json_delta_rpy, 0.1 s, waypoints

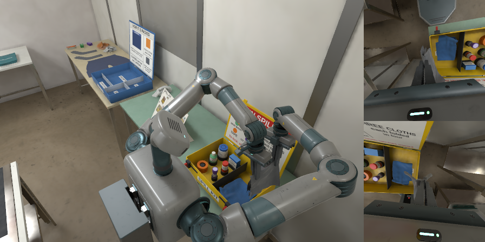R 598 -105 1225, -9 -16 -98, 0 -99 16, 4. L 463 -106 1225, 9 -15 -98, 0 99 -15, 5. Base. Camera -166 -483 2094, 42 66 -63, 83 -56 -4

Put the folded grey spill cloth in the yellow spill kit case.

{"right": {"position": {"x": 1.2, "y": -23.7, "z": -18.7}, "rotation": {"roll": -3.4, "pitch": -0.1, "yaw": 0.0}, "grip": 0.05}, "left": {"position": {"x": 1.1, "y": -23.7, "z": -19.2}, "rotation": {"roll": -3.3, "pitch": 0.0, "yaw": 0.0}, "grip": 0.05}, "base": {"forward": -0.3, "left": 0.2, "turn_left": 0.0}}
